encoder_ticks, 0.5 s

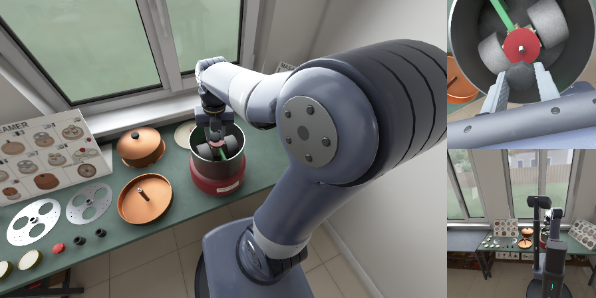R joints -11 10 97 1 73 -163, 403 68 269, 0 1 -100, -11 -99 -1, 37. Torso joints 421. Base. Camera 13 136 719, 59 -15 -79, -24 -97 0
1927,2166,3149,2056,2874,189,37,421,0,0,2048

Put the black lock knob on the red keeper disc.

1940,2196,3130,2050,2867,179,24,421,0,0,2048
